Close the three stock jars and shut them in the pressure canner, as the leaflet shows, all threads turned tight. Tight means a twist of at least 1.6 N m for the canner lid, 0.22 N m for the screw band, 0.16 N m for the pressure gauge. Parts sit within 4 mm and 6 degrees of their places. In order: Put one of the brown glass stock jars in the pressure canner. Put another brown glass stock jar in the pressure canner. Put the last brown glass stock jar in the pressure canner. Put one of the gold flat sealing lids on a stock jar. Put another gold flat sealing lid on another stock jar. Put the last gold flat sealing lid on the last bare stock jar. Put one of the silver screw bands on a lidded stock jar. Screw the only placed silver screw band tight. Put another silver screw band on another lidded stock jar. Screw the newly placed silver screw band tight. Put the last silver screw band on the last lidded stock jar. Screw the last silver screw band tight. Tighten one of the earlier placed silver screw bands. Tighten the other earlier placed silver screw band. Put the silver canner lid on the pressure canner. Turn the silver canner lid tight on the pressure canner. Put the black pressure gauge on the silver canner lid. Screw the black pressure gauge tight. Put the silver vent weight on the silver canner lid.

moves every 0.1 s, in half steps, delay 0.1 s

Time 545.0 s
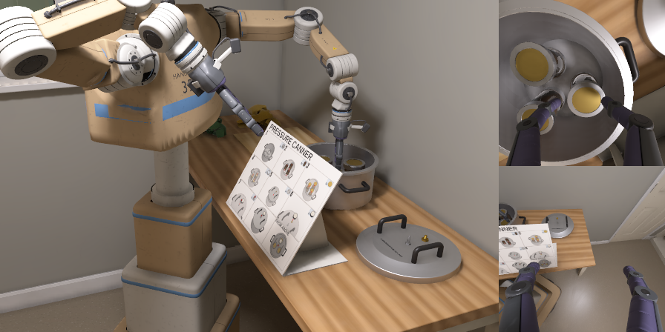C524 R501583493567574505518491402126t500426646i500574647e405543467 L573664635500600499494499400063t500537648i500458651e545565672

L550492557500452500500t500494498i500511496
L556498563500448500500i500508497
L552502558500450500500
L541506549500458500500
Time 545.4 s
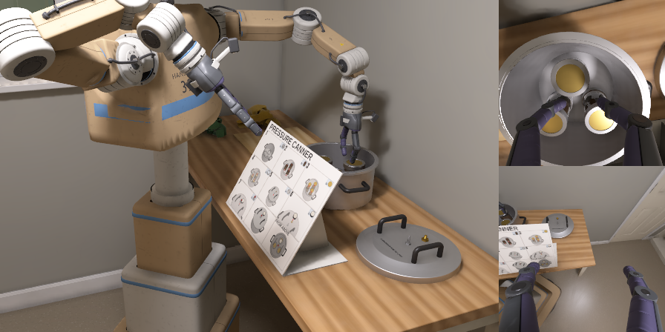C524 R501583493567574505518491402126t500426646i500574647e405543467 L585664647500600499531499405046t500531646i500468647e544568674

L524516529501476498500
L507526512
L500524504
L497514501
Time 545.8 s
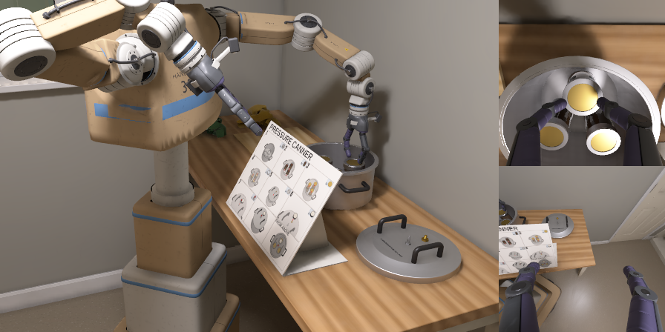C524 R500583493567574505518491402126t500426646i500574647e405543467 L588669651500600499541499409046t500531646i500469647e544572672

hold
L499504502
Li500501500
L497504501498500499500
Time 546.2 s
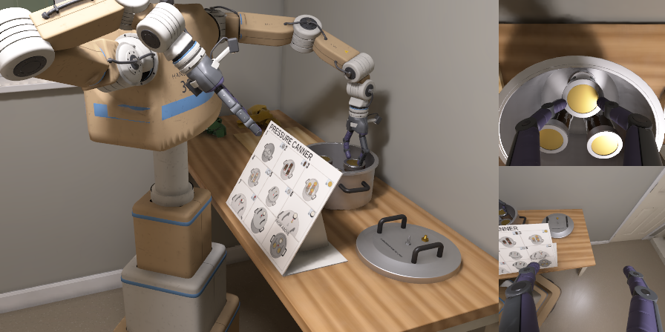C524 R500583493567574506518491402126t500426646i500574647e405542467 L588669651501600500541500409046t500531646i500469646e544572672

Li500501501
Lt500498500i500504500
Lt500494499i500509499
L497510501t500491498i500514498
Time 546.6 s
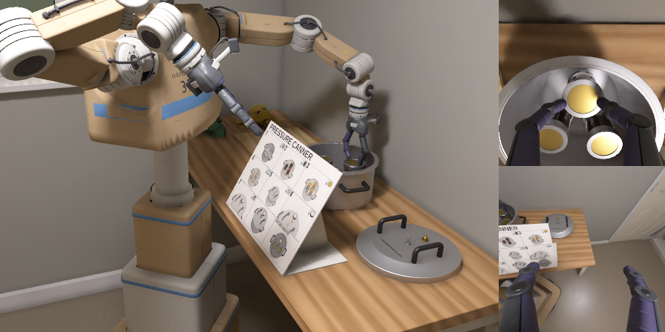C524 R500583493567574505518491402126t500426646i500574647e405542467 L588669651501600500541500409044t500530646i500469646e544572672

L497516501498502499500i500512498
L497520501498504499500t500497499i500509499
L500522496498506499500t500507502i500497503
L501522494496512500500t500508502i500495504
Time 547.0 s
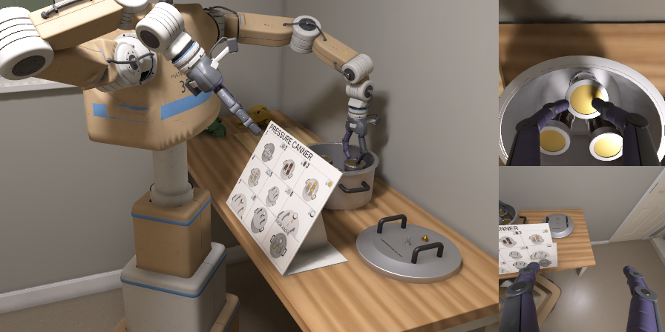C524 R500583493567574506518491402126t500426646i500574647e406542467 L588670651501600501540501408034t500523644i500473643e544573670

L500522496496512500500t500509503i500495505
L502500505500496500500t500509502i500496505
Lt500509502
Lt500509502i500495504
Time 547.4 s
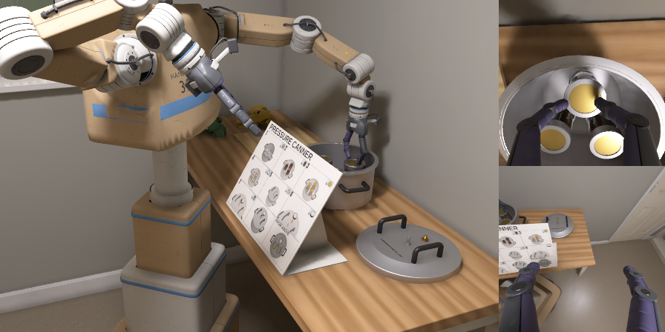C524 R501583493567574505518491402126t500426646i500574647e406542467 L588669651500600502540502408040t500528646i500471646e545573670

L497506501i500495503
Lt500509501i500494503
L498508499i500493502
L498512499t500509501i500492502
L498518499498502499500t500509501
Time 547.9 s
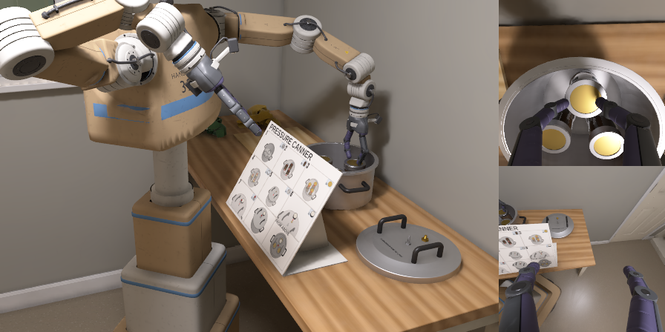C524 R500583493567574505518491402126t500426646i500574647e406542467 L588669651500600502540502408041t500529646i500472647e545573670

L498522499498504499500i500492502
L499524502498508499500t500510501i500492502
L499526502498514499500t500511501i500491502
L499528502498522499500t500512502
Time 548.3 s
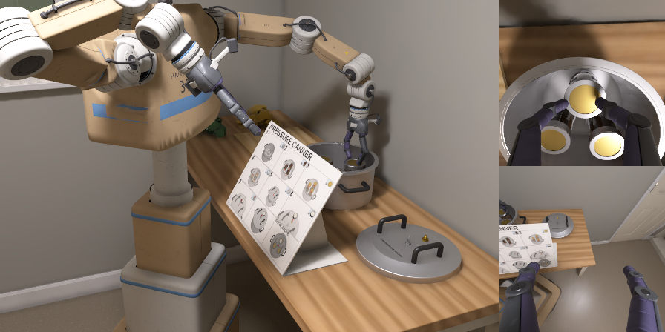C524 R500583493567574506518491402126t500426646i500574647e406542467 L588669651500600502537502407041t500529645i500471646e545573669

L497528501497530501500
L497526501497534501500t500513503i500491503
L498526499498534499500e499518502
L498526499498528499500t500513503i500489504
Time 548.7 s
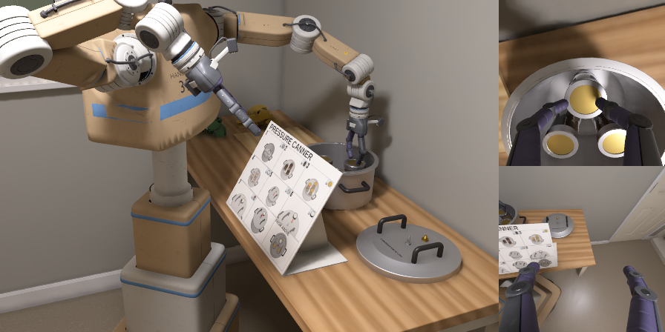C524 R500583493567574505518491402126t500426646i500574647e406542468 L589669651501600502517502402041t500529645i500471645e545573670

Lt500514503
L498526499499508502500i500489504
Lt500515503i500488504
hold
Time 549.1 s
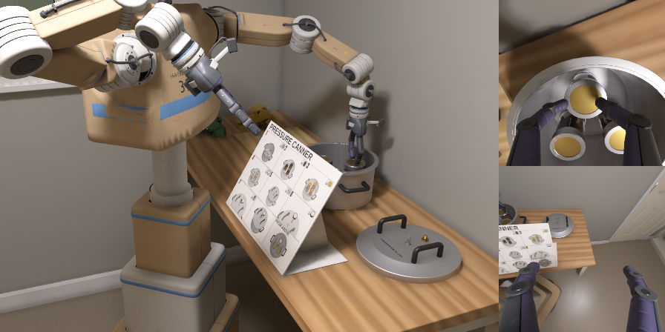C524 R500583493567574505518491402126t500426646i500574647e406542467 L589669651501600502509501400041t500529645i500471645e545573669

L498524499t500518502i500485504
L497514501498504499500t500519502
L496498500t500520502i500484504
L492478498i500482504
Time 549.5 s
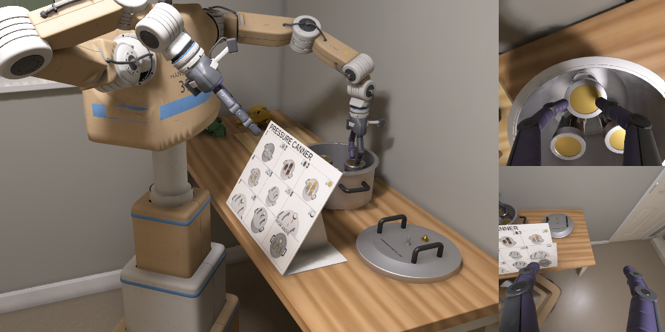C524 R500583493567574505518491402126t500426646i500574647e406542467 L589669652501600502509502400043t500531646i500471647e545572671

L479462503498498499500i500497500
L446468512498484499500t500494500i500508498
L420484519497474501500t500487499i500511497
L412496522497470501500t500486499
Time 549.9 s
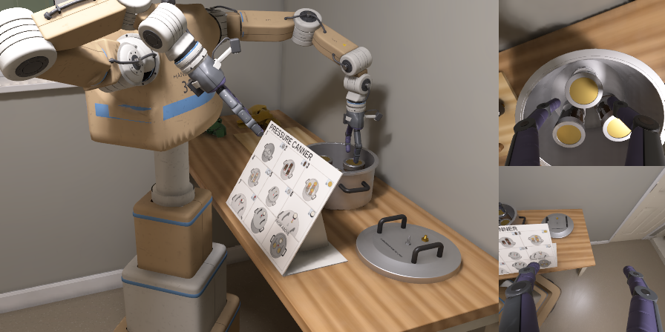C524 R501583493567574505518491402126t500426646i500574647e405543467 L581664653501600501516500401066t500544647i500462648e542567685

L416500522497472501500
L430500517499476502500
L446500512499482502500
L468500507499490502500
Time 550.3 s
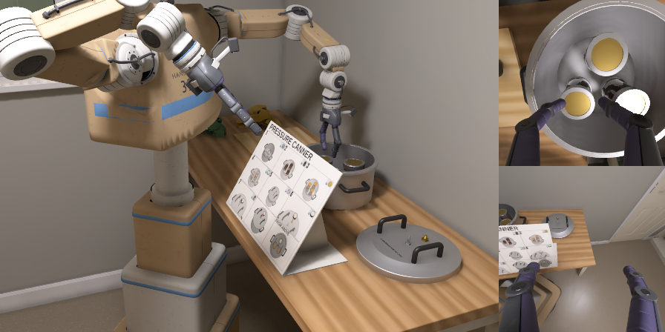C524 R500583493567574505518491402126t500426646i500574647e405542467 L565664657501600500535499406049t500533646i500467647e538567697

hold
hold
hold
hold
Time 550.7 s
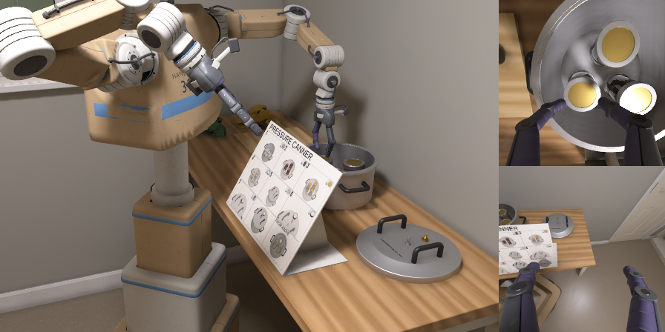C524 R500583493567574505518491402126t500426646i500574647e405542467 L563664657501600499538499407049t500533646i500467647e538568697

L497514501t500499500i500501500
L500528500t500492498i500511498
L499526502t500496500i500504500
L499514502t500491498i500512497
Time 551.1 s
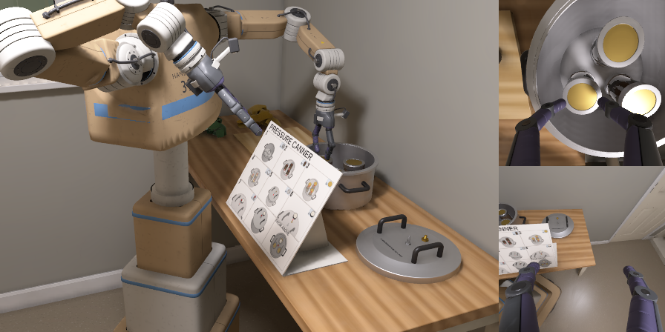C524 R500583493567574505518491402126t500426646i500574647e405543467 L563668657500600500538499407041t500529646i500472646e538570696

Lt500501501i500498501
L496502503
Lt500504501
Lt500504501
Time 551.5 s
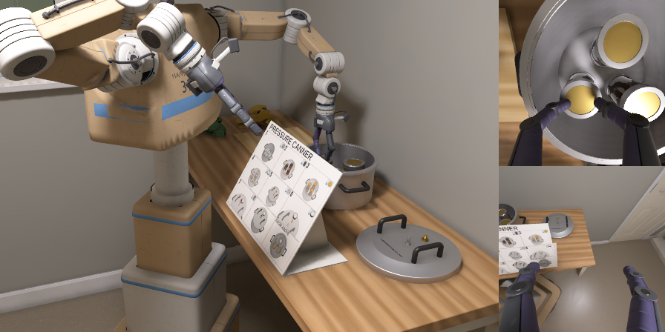C524 R500583493567574505518491402126t500426646i500574647e405542467 L563669657501600499537499407036t500527645i500474646e538570696

Lt500506501i500495501
L498508504t500507501i500494500
L498514504t500508501i500493500
L496518503502502501500i500492501
L498522504502504501500t500509502i500492502
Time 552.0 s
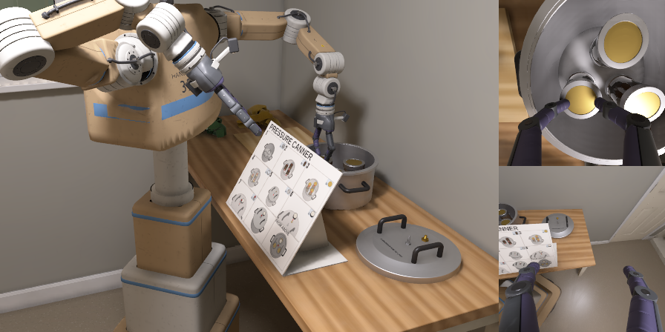C524 R500583493567574506518491402126t500426646i500574647e406542467 L563669657501600499537498407037t500527644i500473645e538571696

L498526504502512501500t500510503i500491503
L496528505502520501500t500512504
L495528506501528503500t500513504i500490503
L494528508503532504500t500514504
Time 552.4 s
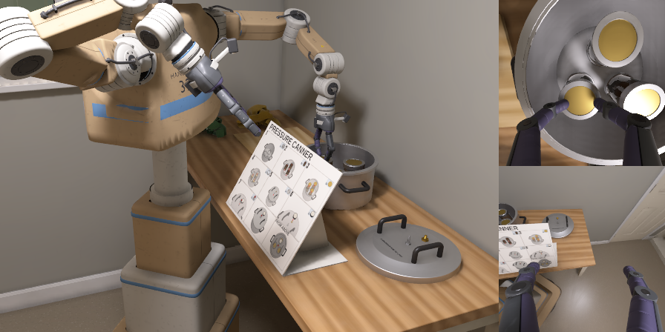C524 R500583493567574506518491402126t500426646i500574647e406542467 L564669656502600498527498404037t500526644i500473645e538571696

L494528508504532502500t500515504i500489503
L495528506504530502500t500516504i500488503
L495528506504518502500t500518505i500487504
L495528506504508502500i500486504
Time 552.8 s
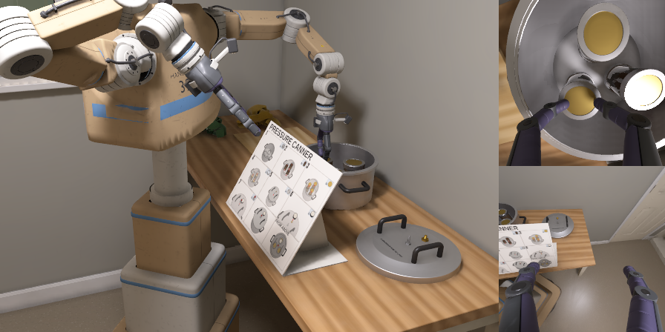C524 R500583493567574505518491402126t500426646i500574647e406542467 L563669657501600498508498400036t500526644i500473645e538570696

Lt500520504
Li500484504
L495526506t500524503i500481503
L495514506t500525503i500479503
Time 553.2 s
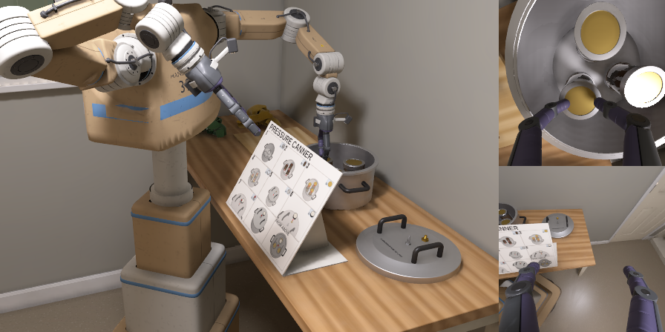C524 R500583493567574505518491402126t500426646i500574647e406542467 L563669657501600498507498400036t500527645i500474646e538570696

L496498505t500526503i500477503
L496478505t500518501i500477502e504482495
L496462503t500491499e499474502
L495456502t500484498i500503499e497474505
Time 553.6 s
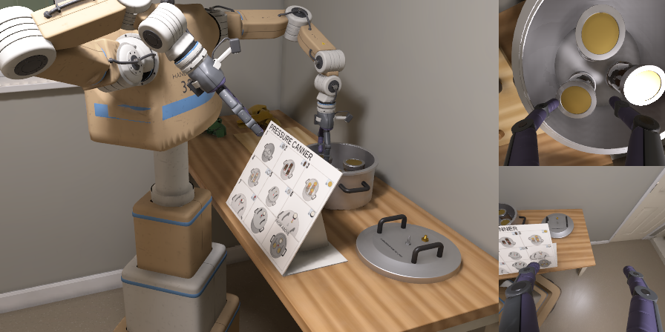C524 R501583493567574505518491402126t500426646i500574647e405542467 L563665657501600499505499400081t500549648i500452649e538567696

L495462502t500485499i500513499
L497478501t500492499i500514498
Li500510499
Li500505499
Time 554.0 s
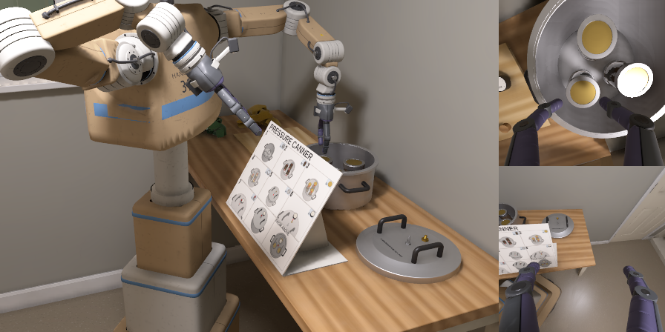C524 R500583493567574505518491402126t500426646i500574647e405542467 L563660657501600499506499400053t500534646i500465647e538564697

L497498501
hold
R497498501
R502500496504504497500
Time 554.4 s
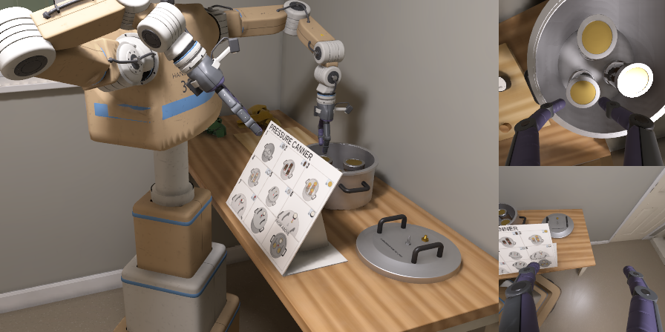C524 R500583493567574505518491402126t500426646i500574647e405542467 L563660657501600499505499400051t500534646i500466647e537564697

R506500487505506494500e499514497
R511502481508510493500e495516496
R513506477509512491500e498520495
R517508473511516490500e501530489
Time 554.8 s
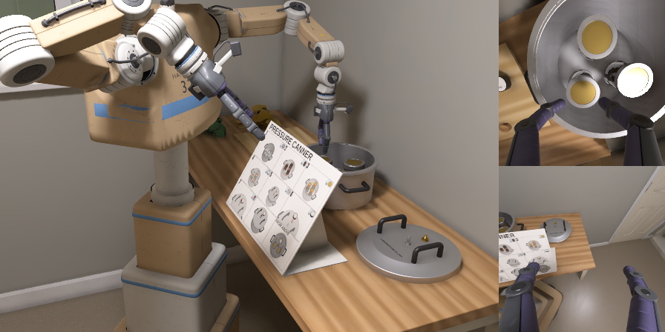C524 R503584489571571505511496401126t500426646i500574647e405547466 L563660657500600499505499400051t500534646i500466647e537564697

R522512468514518489500e503532490
R525518467515520487500e504538491
R529524467513520486500e508544488
R533530469515520487500e517546488
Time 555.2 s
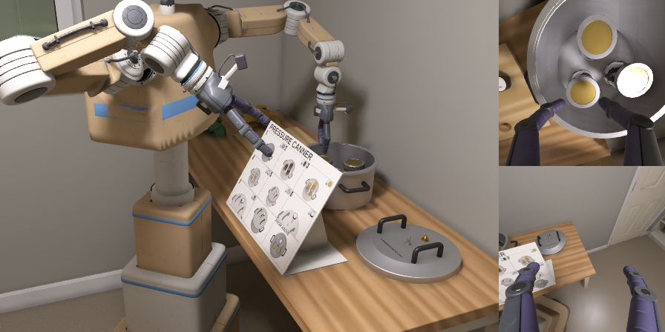C524 R510588482577563502496508400126t500426646i500574647e406556464 L563660657500600499505499400051t500534646i500466647e537564697

R534536472513520491500e524544487
R537542478512520493500e534546485
R539548483510520494500e539550488
R540550490506518496500
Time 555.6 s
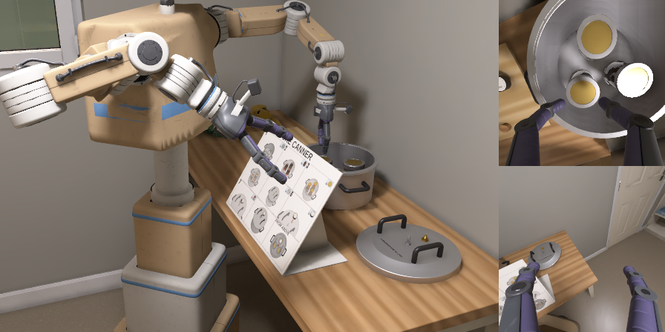C524 R519597476581559496483518403126t500426646i500574647e412565461 L563660657501600499505499400051t500534646i500466647e537564697

R540552495505518498500e555548491
R538550499500516500500e552520494
R536546499496514500500e549504495
R532544502493512501500e552504498
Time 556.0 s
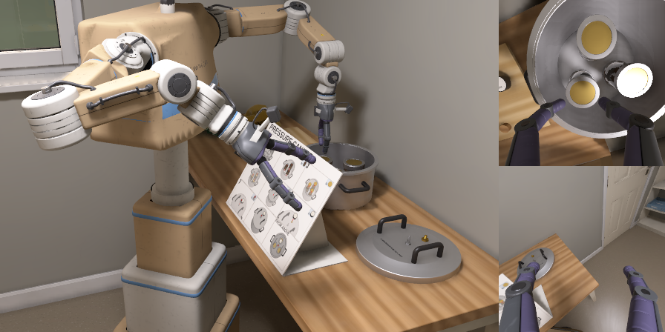C524 R528609474580558487471519406126t500426646i500574647e423571460 L563660657501600499505499400051t500534646i500466647e538564697

R527538500489510504500e551504496
R523534498487508505500e551500500
R518528495487508505500e547498503
R513522495488508503500e541494502
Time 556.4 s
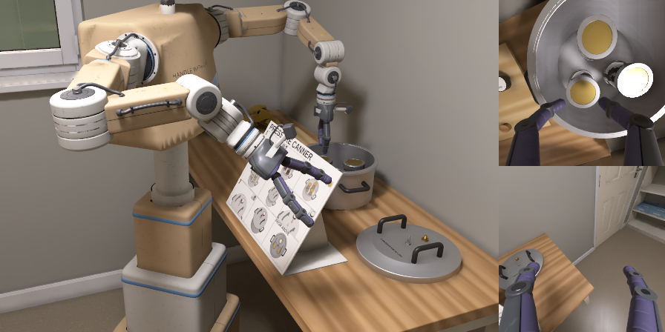C524 R534617473577559477465510407126t500426646i500574647e432571460 L563660657501600499505499400051t500534646i500466647e537564697

R510516494486506502500e535492506
R506508492488504501500e524492505
R503504493491504500500e519496502
R502502496493504501500e521498503
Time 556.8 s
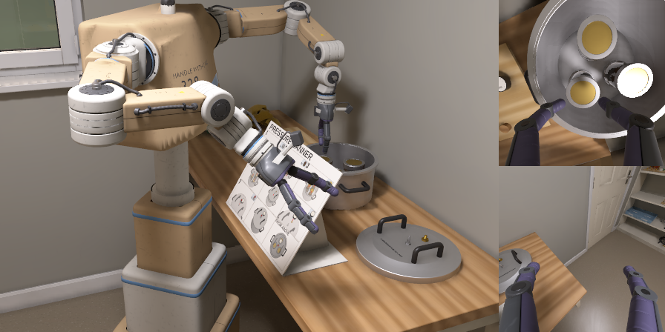C524 R536619471576557469461502408126t500426646i500574647e438569460 L563660657501600499505499400051t500534646i500466647e537564698

hold
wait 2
R497498501
hold
L497486501t500495500i500505500
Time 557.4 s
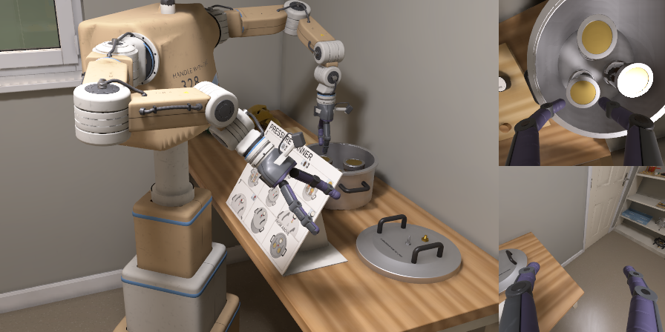C524 R537620471575557467460500408126t500426646i500574647e439569460 L563660657500600499505499400051t500534646i500466647e537564697

L497466501
L497462501t500495500i500505500
L497478501t500499500i500501500
Lt500493498i500509498
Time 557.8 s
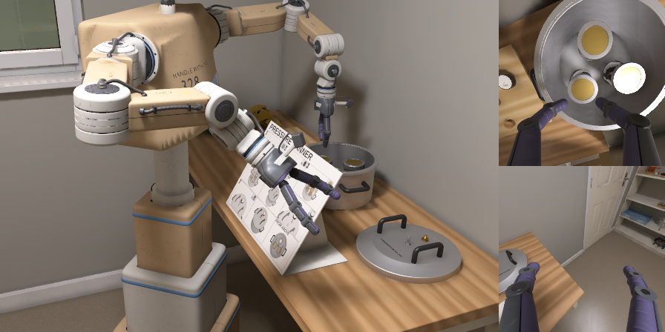C524 R536620471575557467460500408126t500426646i500574647e439569460 L563655657501600499505499400041t500529646i500471647e537561699

L499498502t500498500i500503500
Lt500494499i500509498
Lt500501501i500499501 B500500502
B500500508
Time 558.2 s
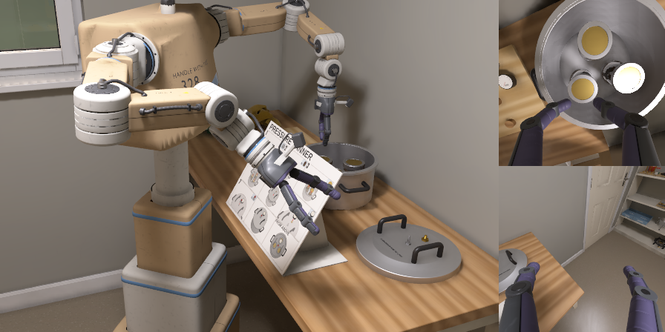C524 R537620471575558468460500408126t500426646i500574647e439569460 L563655658500600499506499400030t500524645i500478645e537561699

B501500518
B501500528
Li500499500 B501501537
B502501546
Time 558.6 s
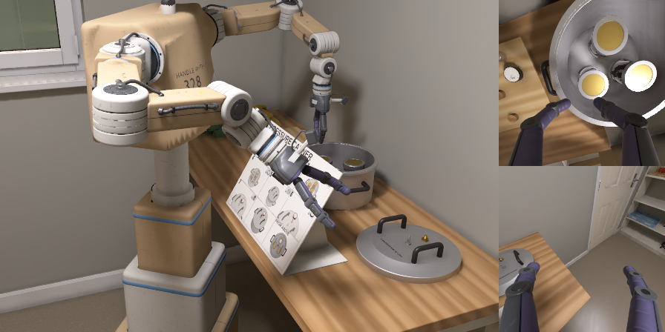C524 R547620479578558474468500405126t500426646i500574647e451569460 L558655667501600500514499401035t500526646i500475647e529561706

B502501554
B502501561
B503501568
B503501573
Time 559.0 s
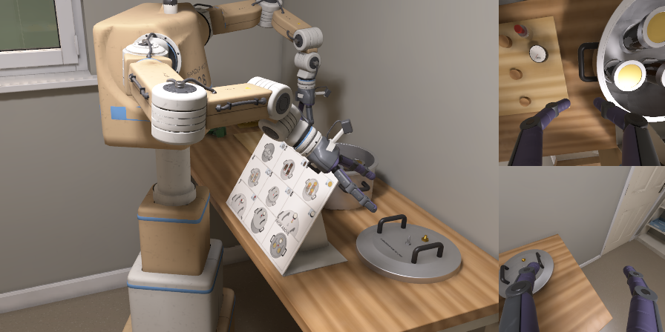C524 R569620500581558489486500401126t500426646i500574647e478569464 L545655687501600500532499405035t500526646i500474647e509561720

B503501575
B503501578
B503501578
B503501578
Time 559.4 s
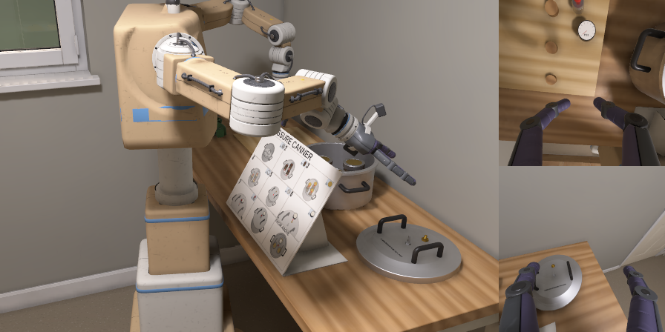C524 R591620532581558508510500400126t500426646i500574647e510569475 L524655708501600500553499415035t500526646i500474647e481561731

B503501578
B503501574
B503501572
B502501565
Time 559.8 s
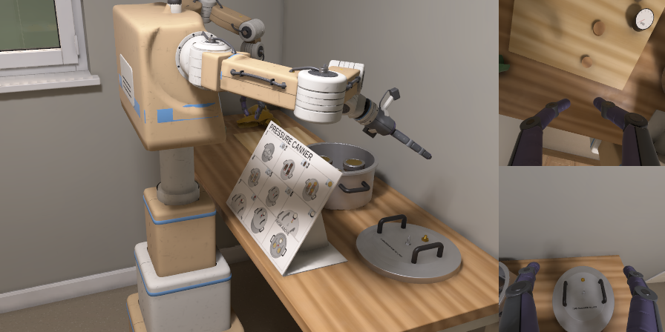C524 R604620567577558526532500405126t500426646i500574647e539569493 L499655723501600500571499430035t500526646i500474647e451561736

B502501559
B502501551
B502500543
B501500534
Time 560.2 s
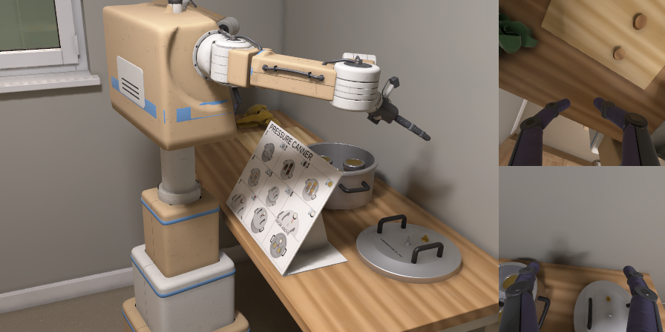C524 R608620593572558538547500412126t500426646i500574647e555569510 L479655730501600500581499442035t500526646i500474647e431561735

B501500523
B501500512
hold
hold
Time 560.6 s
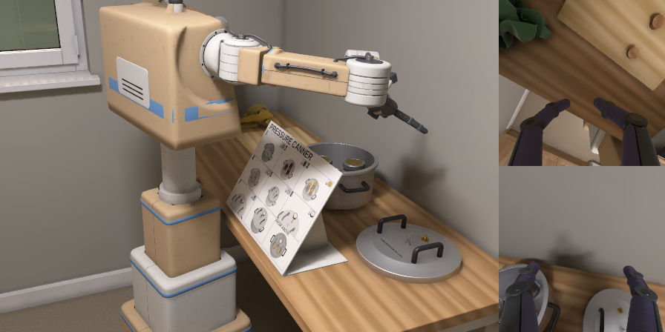C524 R609620601570558542551500414126t500426646i500574647e560569515 L473655732501600500584499446035t500526646i500474647e425561735

hold
hold
hold
E496500
E479500
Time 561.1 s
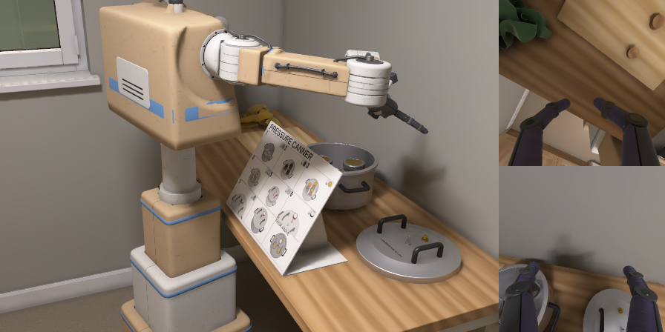C524 R609620600571558541551500414126t500426646i500574647e560569515 L473655732501600500584499446035t500526646i500474647e425561735

E450501
E418501
E388501
E366500
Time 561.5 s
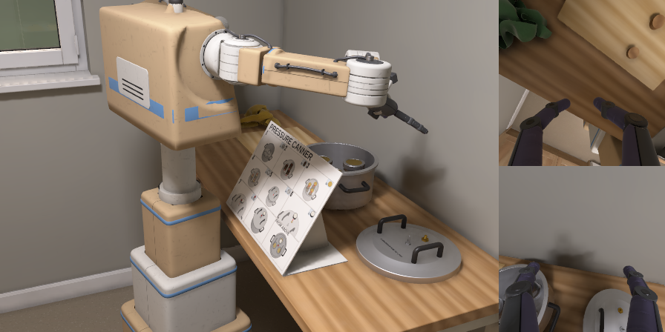C524 R609620600571558541551500414126t500426646i500574647e560569515 L474655732501600500584499446035t500526646i500474647e425561735

E354500
E353500
E361501
E380501
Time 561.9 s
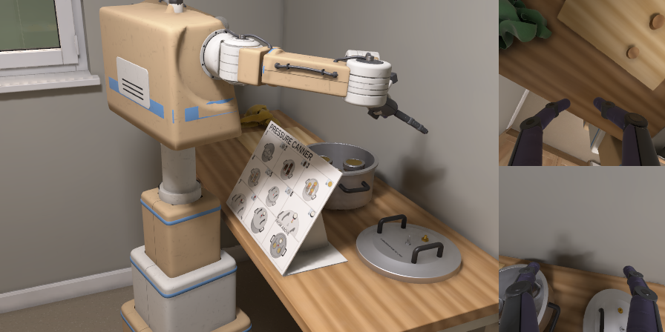C524 R609620600571558541551500414126t500426646i500574647e560569515 L474655732501600500584499446035t500526646i500474647e425561735

E408501
E443500
hold
hold
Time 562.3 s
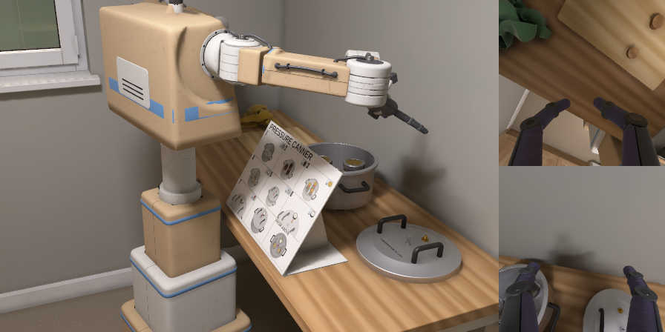C524 R609620600571558541551500414126t500426646i500574647e560569515 L474655732501600500584499446035t500526646i500474647e425561735

hold
hold
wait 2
R498520498498506504500t500503500i500497500 L500476496500500498500
R497546494495516511500t500512500i500488500 L507456493498500496500
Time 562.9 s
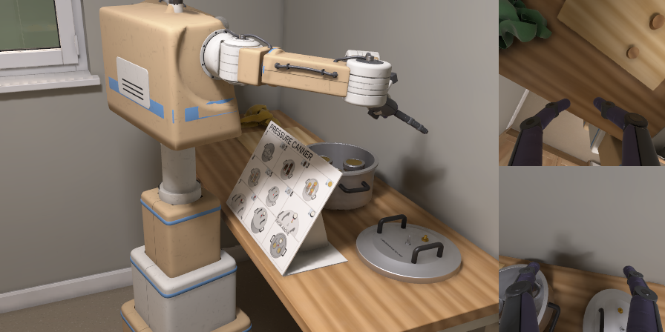C524 R609620600571558541550500413126t500426646i500574647e560570516 L473654731501600500584499446035t500526646i500474647e424560735

R497558490489532523500 L528456481493498489500
R498558486488548535500t500510500i500489500e536486617 L552468466490496481500
R500548480487560541500t500507499i500490499e533464627 L572486454487496472500
R501538474489568541500t500506500i500490500e518448617 L585500444482496466500
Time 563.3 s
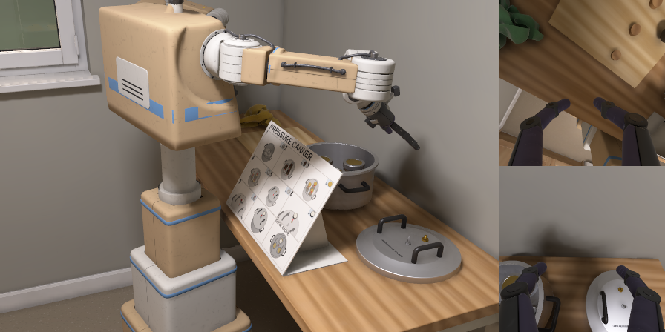C524 R609634597565574518525502403106t500439646i500560647e567567536 L483646726512599495584487448035t500526646i500474647e424559735

R501530472495570540500t500506500i500496500e506448597 L592508439480496461500
R502526470501572538500t500506500i500496500e498456580 L596516435480494461500e514548500
R502528468508572535500t500499500i500494500e494472566 L594528437480494461500e516570498
R504522468510572531500t500508501i500478499e492484553 L592530439480496461500
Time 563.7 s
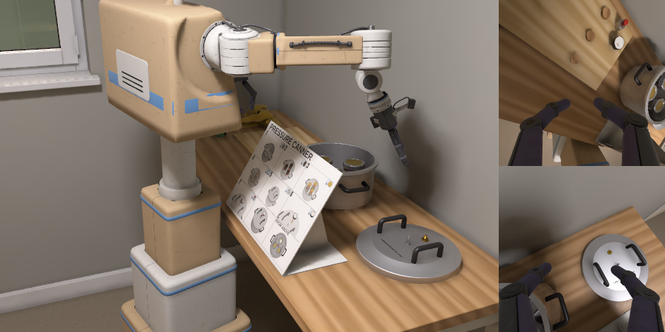C524 R609643590541591489472500404091t500446646i500553647e568558553 L504650712537591482579459455035t500526646i500474647e427568734

R504516470515572526500t500502500i500499500e496500536 L594530439480496461500
R502518470515572522500t500507500i500494500e499516524 L594534441480494463500
R500524466516574518500t500499499i500510500e500520514 L592540441480496463500
R500522464517576512500 L590546440480496463500
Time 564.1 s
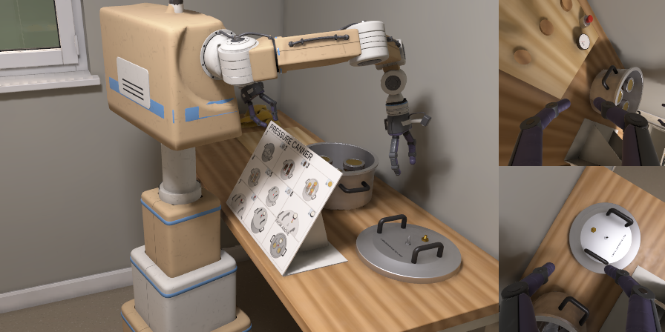C524 R609648584515598484426500433077t500450646i500544647e567559557 L525657699560575471566433465035t500526646i500474647e435583731

R499520462517576508500 L581550445482496466500
R498518464515576506500 L572548452484496470500
R496520463512578503500 L553548464489496476500
R496520465510576501500e503520476 L531540478494496483500
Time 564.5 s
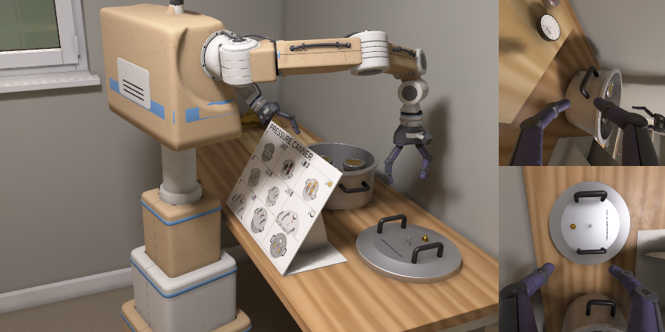C524 R610653576501600492401500486085t500449646i500550647e568565551 L543667688575555464550416477035t500526646i500474647e443600721

R496520465510578499500e502516468 L513524490497498492500
R494518465508578499500
R496520465504580497500
R496522467502578496500
